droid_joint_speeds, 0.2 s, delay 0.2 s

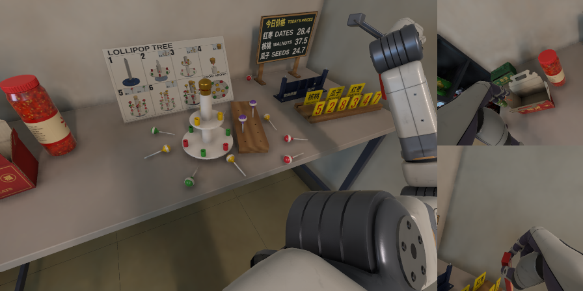R joints 137 128 -88 112 10 -77 63, 177 -823 292, 30 -70 -65, -27 -71 65, 4, tips 15 35 124, 15 63 125, 7 45 63, -10 43 56, -22 42 51. L joints 117 18 -74 67 76 -98 47, 623 80 393, 0 0 -100, -100 0 0, 96, tips 15 12 123, 21 -106 124, 4 -106 125, -13 -107 122, -28 -104 102. Torso joints 539. Base. Head -48 42. Camera 105 -63 477, 50 -56 -66, -75 -66 0

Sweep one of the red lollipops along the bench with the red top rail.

[0.02, -0.19, -0.10, 0.22, 0.22, -0.13, 0.11, 1.00, 0.000, 0.000, 0.000, 0.000, 0.000, 0.000, 0.000, 0.000, 0.000, 0.000, 0.000, 0.000, 0.000, 0.000, 0.000, 0.01, -0.01, 0.00, -0.01, 0.00, 0.00, -0.01, 0.00, 0.000, 0.000, 0.000, 0.000, 0.000, 0.000, 0.000, 0.000, 0.000, 0.000, 0.000, 0.000, 0.000, 0.000, 0.000, -0.004, 0.000, 0.000, 0.00, 0.00, 0.00]
